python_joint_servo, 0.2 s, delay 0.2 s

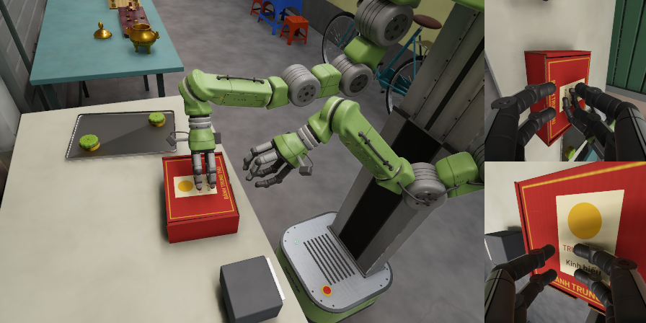R joints 4 15 57 29 73 -118 141, 626 -103 106, 10 54 -84, -15 -82 -55, 21, tips 18 -20 147, 18 18 146, -18 19 146, -18 -19 147. L joints -37 -20 50 98 130 100 -10, 521 -26 176, 73 -13 -67, 66 -12 74, 22, tips 19 19 147, 18 -19 146, -18 -20 146, -18 19 146. Torso joints 683. Base. Camera 803 413 722, -35 -63 -69, -91 41 9
right.servo_j([0.076, 0.265, 0.998, 0.504, 1.275, -2.064, 2.463])
right.gripper.move(0.021)
right.move_thumb(0.018, -0.020, 0.147)
right.move_index(0.018, 0.018, 0.146)
right.move_middle(-0.018, 0.019, 0.146)
right.move_ring(-0.018, -0.019, 0.147)
left.servo_j([-0.637, -0.351, 0.866, 1.719, 2.265, 1.749, -0.183])
left.gripper.move(0.022)
left.move_thumb(0.019, 0.019, 0.147)
left.move_index(0.018, -0.019, 0.146)
left.move_middle(-0.018, -0.020, 0.146)
left.move_ring(-0.018, 0.019, 0.146)
torso.move(0.683)
base.move(0.000, 0.000, 0.000)

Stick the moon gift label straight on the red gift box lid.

right.servo_j([0.077, 0.273, 1.055, 0.498, 1.324, -2.141, 2.538])
right.gripper.move(0.024)
right.move_index(0.018, 0.020, 0.146)
right.move_middle(-0.018, 0.020, 0.147)
right.move_ring(-0.018, -0.020, 0.147)
left.servo_j([-0.639, -0.350, 0.870, 1.716, 2.260, 1.755, -0.185])
left.gripper.move(0.023)
left.move_thumb(0.019, 0.018, 0.147)
torso.move(0.682)
